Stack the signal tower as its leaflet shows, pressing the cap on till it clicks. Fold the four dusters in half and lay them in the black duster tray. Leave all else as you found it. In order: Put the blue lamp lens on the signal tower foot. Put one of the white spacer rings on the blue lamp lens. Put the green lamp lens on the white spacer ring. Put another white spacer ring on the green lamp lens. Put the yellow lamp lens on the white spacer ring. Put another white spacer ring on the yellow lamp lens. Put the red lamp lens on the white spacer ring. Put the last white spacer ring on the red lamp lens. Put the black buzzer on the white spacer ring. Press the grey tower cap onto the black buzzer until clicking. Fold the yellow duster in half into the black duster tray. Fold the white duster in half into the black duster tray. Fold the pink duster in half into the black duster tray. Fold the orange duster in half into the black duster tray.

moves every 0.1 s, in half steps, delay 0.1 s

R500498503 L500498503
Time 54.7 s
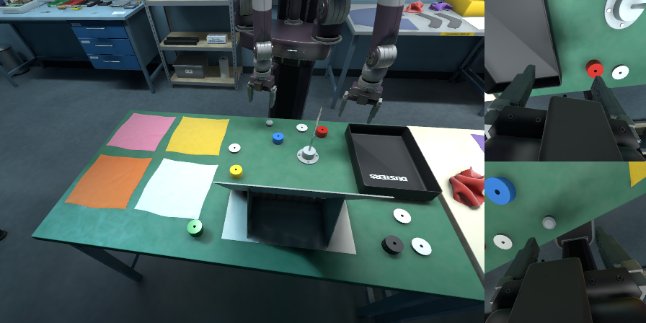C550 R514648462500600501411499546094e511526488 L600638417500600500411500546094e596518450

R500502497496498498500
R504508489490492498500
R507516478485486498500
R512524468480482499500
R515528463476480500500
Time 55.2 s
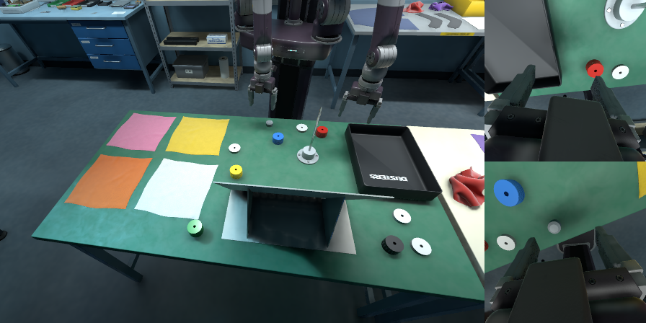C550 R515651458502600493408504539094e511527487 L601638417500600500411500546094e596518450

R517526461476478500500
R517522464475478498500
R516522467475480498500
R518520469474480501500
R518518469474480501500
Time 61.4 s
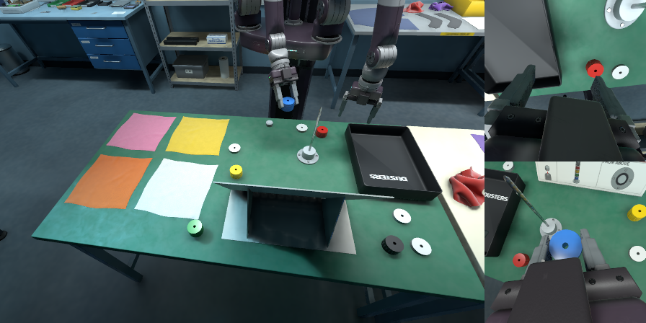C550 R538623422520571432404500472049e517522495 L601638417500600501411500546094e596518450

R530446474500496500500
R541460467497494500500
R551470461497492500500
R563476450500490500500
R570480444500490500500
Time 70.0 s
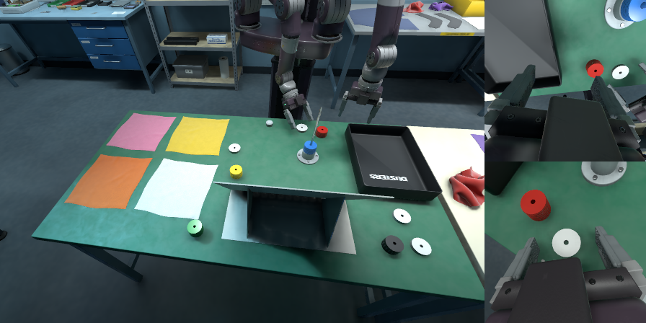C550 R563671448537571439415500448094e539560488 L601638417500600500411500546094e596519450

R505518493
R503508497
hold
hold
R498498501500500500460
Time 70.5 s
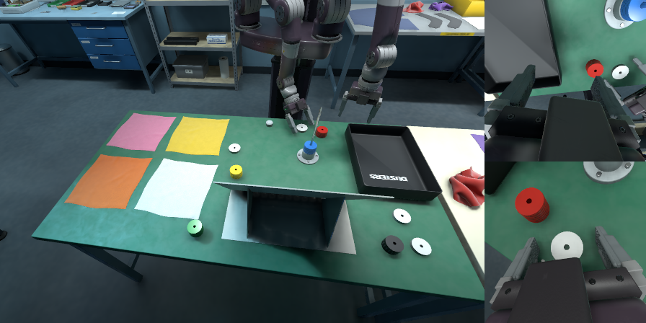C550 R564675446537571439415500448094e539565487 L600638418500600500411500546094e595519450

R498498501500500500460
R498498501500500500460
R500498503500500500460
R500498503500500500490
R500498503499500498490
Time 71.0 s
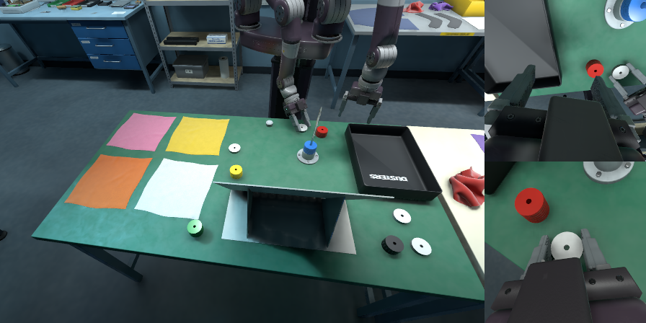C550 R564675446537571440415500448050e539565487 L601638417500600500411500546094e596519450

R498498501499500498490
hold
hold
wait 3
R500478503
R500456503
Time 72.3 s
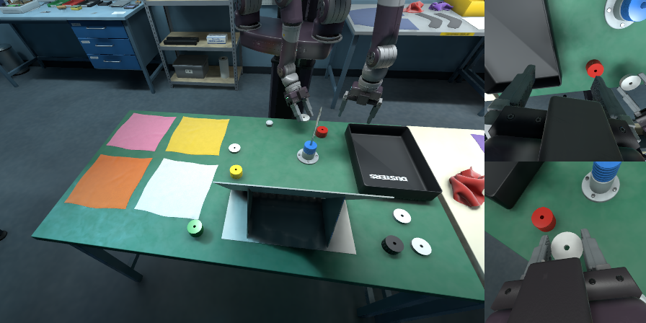C550 R564657446537570439414501448050e537548489 L601638417500600501411500546094e596519450

R499404480500504500500
R499404474
R498404473500504500500
R498410467500504500500
R497418463501504502500
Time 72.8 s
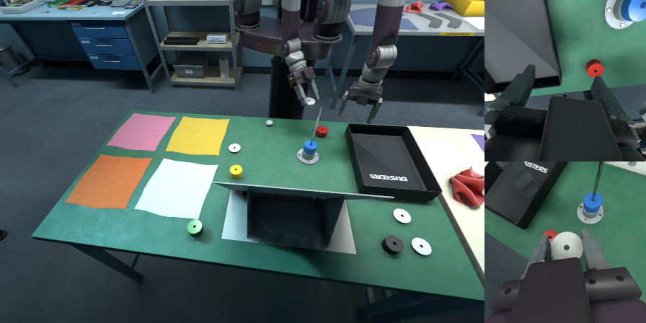C550 R564632440535570438413501451050e532526496 L601638417500600501411500546094e596519450

R497428460498504501500
R497440460498504501500
R497454457500504500500
R496466453500506500500
R496472440499506498500
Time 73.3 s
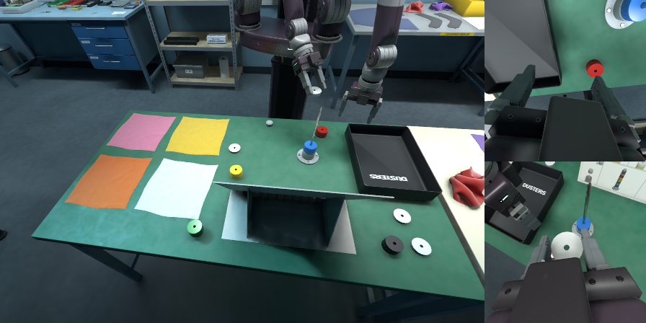C550 R563615429533571437411500454050e527516500 L601638417500600500411500546094e596519450

R496476429499508498500
R494482420500508500500
R496484416498508501500
R495488430497506500500
R495494451497504500500
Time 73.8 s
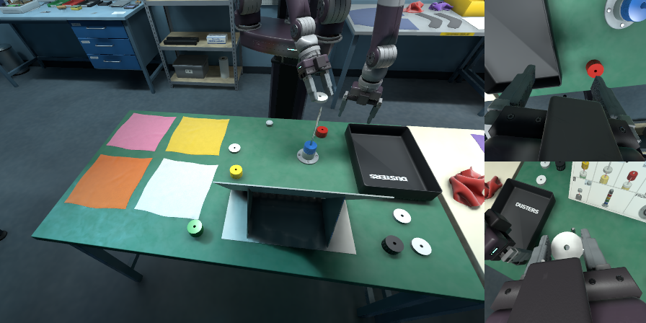C550 R562609406528571435408500461050e526523491 L601638417500600500411500546094e596519450

R496496477
hold
R497496503
hold
hold
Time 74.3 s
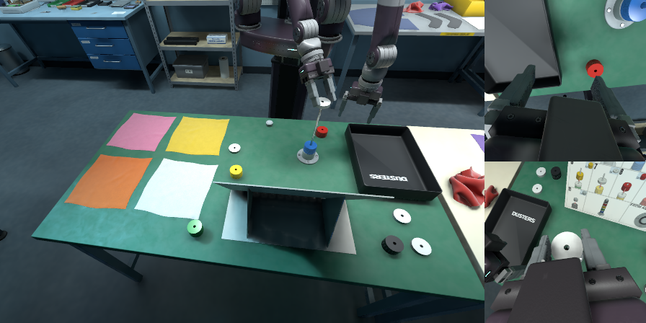C550 R562609401527570434407500462050e526524490 L601638417500600500411500546094e596519450

R501502502
R503502503502500499500
R501504504
R500506503
R500508503
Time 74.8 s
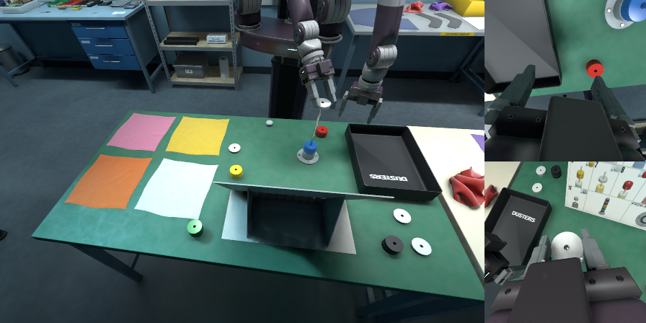C550 R562610401527571435407501462050e526525489 L601638417500600500411500546094e596519450

R500508503
R498510504
R497510503
R498510501
R500510503
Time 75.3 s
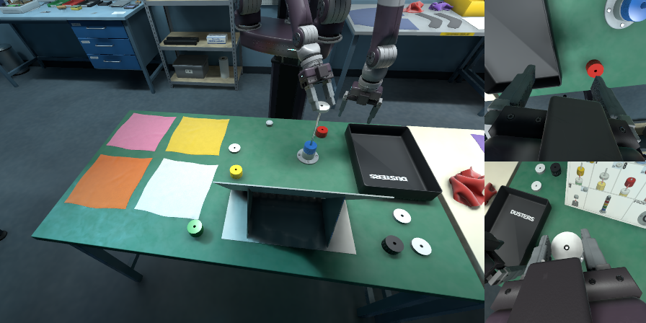C550 R562613401527571435407501462050e527527488 L601638417500600500411500546094e596519450

R498512504
R498514504
hold
R500500503
hold
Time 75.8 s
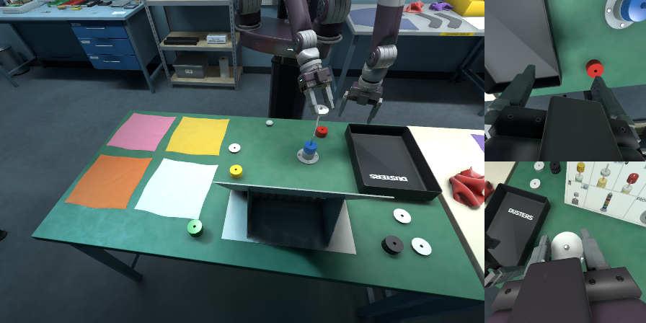C550 R562617401527571435407501462050e527529487 L601638417500600500411500546094e596519450

hold
R500510503
R498524501
R498538501
R498546504
R500550503
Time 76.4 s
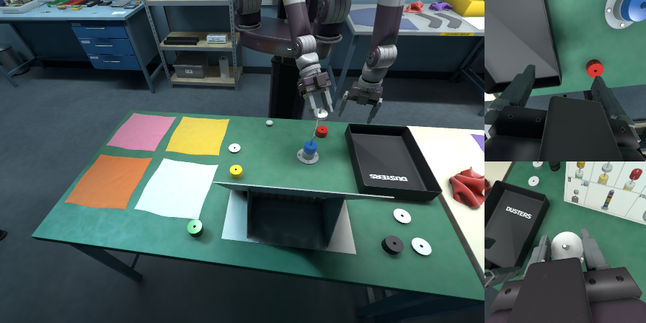C550 R563622401527571435407501462050e528532485 L601638417500600500411500546094e596519450

R500548503
R500548503
R500550503
R500550503
R500550503
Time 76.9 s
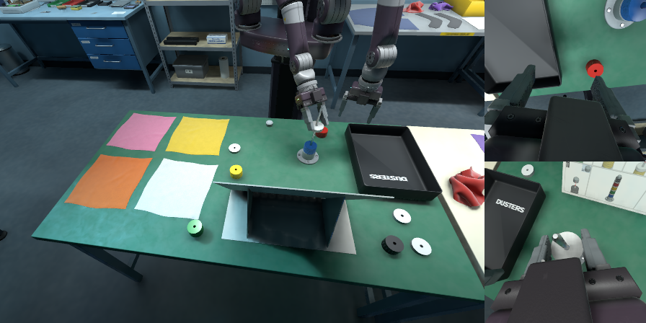C550 R563636401527571435407501462050e529543481 L601638417500600500411500546094e596519450

R500550503
R500550503
R500550503
R500548503
R500538503
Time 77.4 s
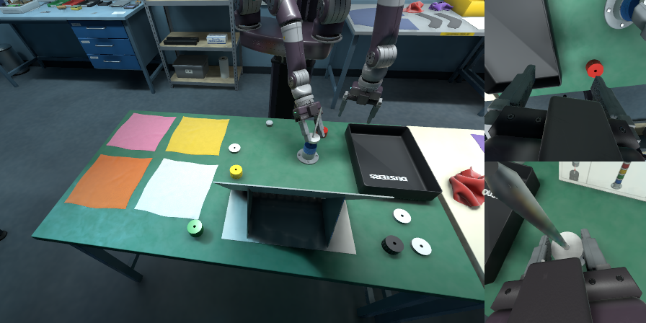C550 R563652401527571435407501462050e531557478 L600638417500600500411500546094e596519450

R500524503
R500510503
hold
hold
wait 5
R500496503500500500540
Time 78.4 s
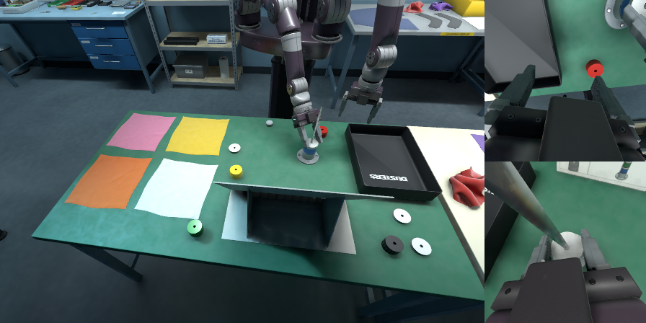C550 R563657401527571435407501462050e531560478 L601638417500600500411500546094e596519450

R500496503500500500540
R500496503500500500540
R498498501500500500514
hold
hold
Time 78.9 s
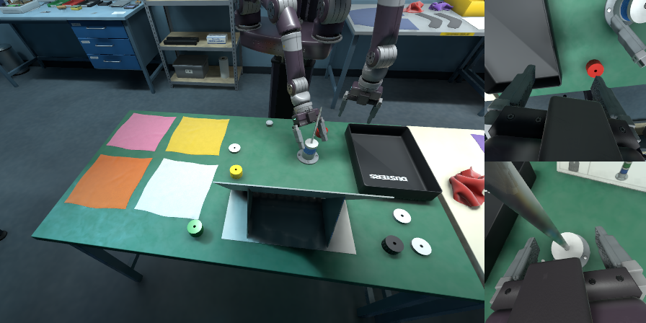C550 R563657401527571435407501462094e531560478 L601638417500600500411500546094e596519450

R495498515
R486496536
R476494558
R468494576
R466496577
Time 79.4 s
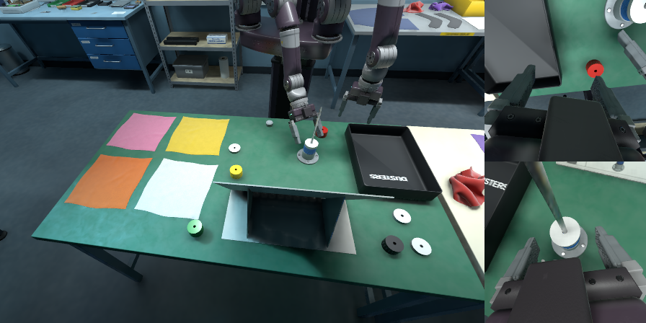C550 R559656410527571435407501462094e530556479 L601638417500600501411500546094e596519450

R470496569
R464496553500502500500
R449496539500506500500
R431496528500512500500
R414494520500516500500
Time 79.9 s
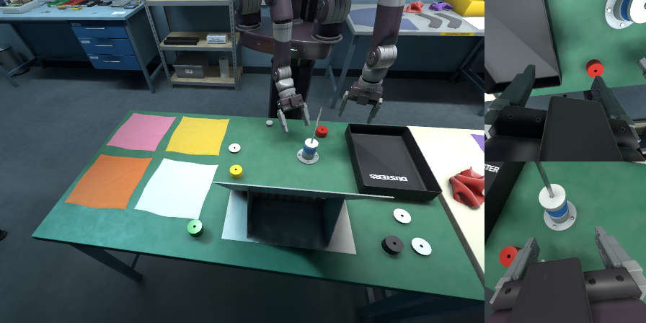C550 R546654425524570433406501466094e525547482 L601638417500600501411500546094e596519450

R400494513500520500500
R393494511500522500500
R390494508500524500500
R390496508501526502500
R396498508501526502500
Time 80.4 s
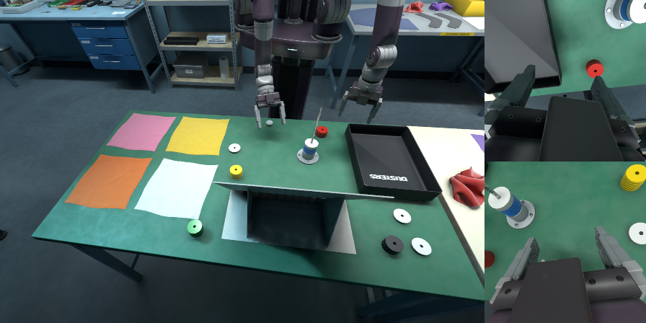C550 R521653427513570430401501484094e513545481 L600638417500600501411500546094e596519450

R403498508498524501500
R406498508498524501500
R407500509500522500500
R410500512501522502500
R410500515501524502500
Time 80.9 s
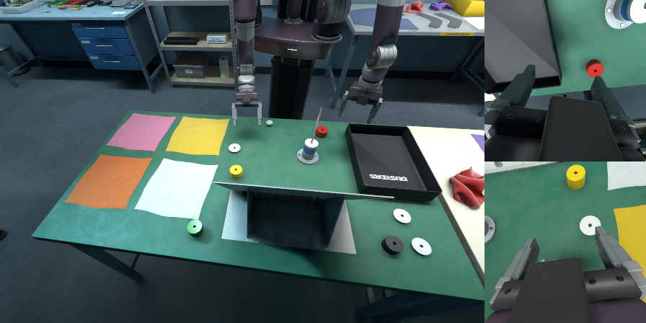C550 R495653429498571429400501504094e499544481 L601638417500600500411500546094e596519450

R408500519500524500500
R408500522498524501500
R408500525498524501500
R406498529501524502500
R417498527501522502500
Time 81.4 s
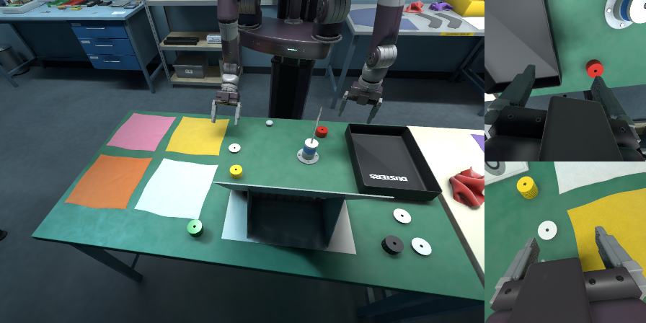C550 R471653435483571431403501526094e485544484 L601638417500600500411500546094e596519450

R439498521500516500500
R462498514500510500500
R482498507
hold
hold
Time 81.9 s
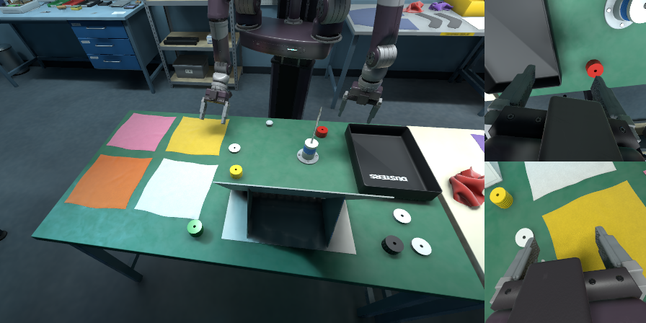C550 R459653438476571434406501535094e477544486 L600638417500600500411500546094e596519450

hold
hold
hold
R500500503
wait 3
B503499502
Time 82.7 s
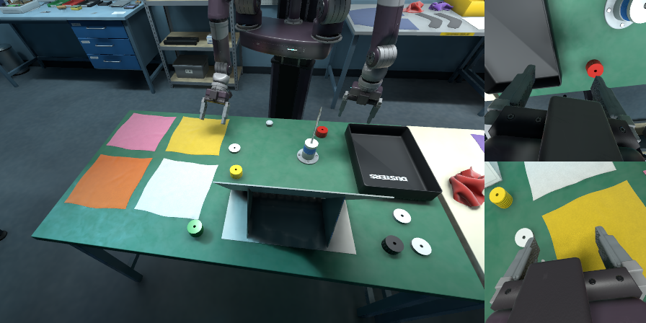C550 R459654438475571434407501535094e477544486 L600638417500600500411500546094e596519450

B510495509
B521489518
B533483527
B543479534
B549476540
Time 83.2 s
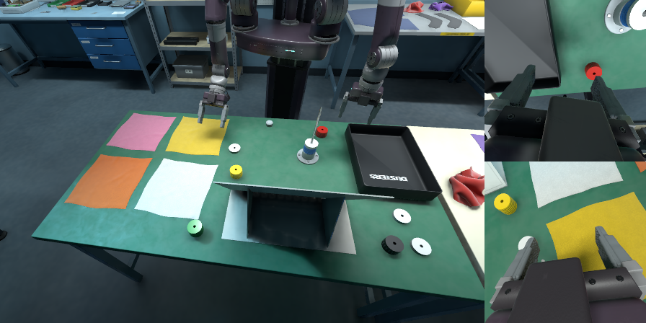C550 R458653429479571433405500531094e472544477 L600638415500600500409500541094e592519447

B554474544
B557473547
R501498502 B557473547
B554474544
B548477539
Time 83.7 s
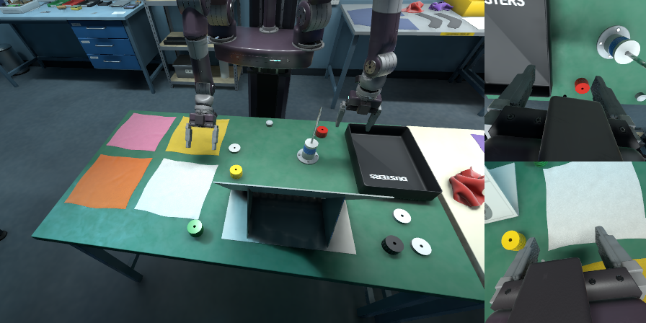C550 R452654393490571430401501515094e459544444 L594638403500600500403500525094e583519434

B541480533
B531484526
B521490517
B509496507
hold
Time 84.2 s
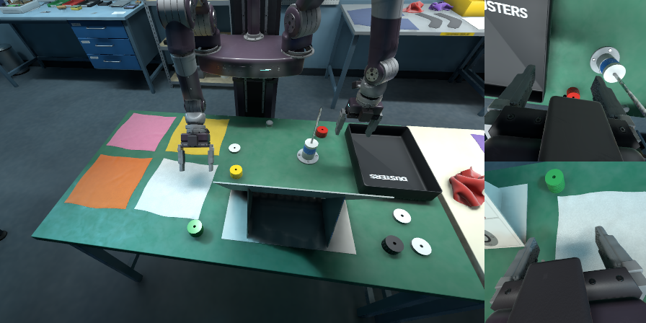C550 R451654369498571430400501503094e454544421 L592638395500600501401500514094e577518425

hold
hold
hold
hold
L497498500
